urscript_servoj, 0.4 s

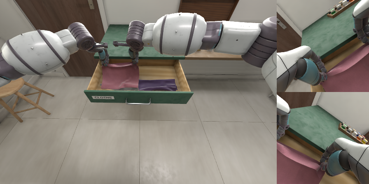R joints 126 26 -97 97 -127 73 -101, 835 38 800, -1 0 -100, 100 0 -1, 0, tips 23 65 149, 30 82 153, 5 77 153. L joints 105 52 -71 104 50 -71 52, 831 237 794, -1 -1 -100, -100 0 1, 0, tips 24 -55 153, 31 -74 153, 4 -63 154. Torso joints 280. Base. Camera 253 1 1222, 62 1 -79, 2 -100 0
servoj([2.1974, 0.4455, -1.6982, 1.6853, -2.2150, 1.2758, -1.7652]) # right
rq_move(255) # right
set_thumb([0.023, 0.065, 0.149]) # right
set_index([0.030, 0.082, 0.153]) # right
set_middle([0.005, 0.077, 0.153]) # right
servoj([1.8374, 0.9113, -1.2373, 1.8122, 0.8803, -1.2457, 0.9115]) # left
rq_move(255) # left
set_thumb([0.024, -0.055, 0.153]) # left
set_index([0.031, -0.074, 0.153]) # left
set_middle([0.004, -0.063, 0.154]) # left
set_torso([0.280])
set_base([0.000, 0.000, 0.0000])

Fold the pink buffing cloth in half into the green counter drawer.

servoj([2.1888, 0.4472, -1.7025, 1.6871, -2.2260, 1.2708, -1.7592]) # right
set_thumb([0.026, 0.090, 0.135]) # right
set_index([0.029, 0.065, 0.148]) # right
set_middle([0.006, 0.069, 0.150]) # right
servoj([1.8264, 0.9119, -1.2393, 1.8129, 0.8701, -1.2375, 0.9163]) # left
set_thumb([0.027, -0.091, 0.134]) # left
set_index([0.029, -0.055, 0.146]) # left
set_middle([0.007, -0.051, 0.148]) # left
set_base([0.000, 0.000, 0.0001])
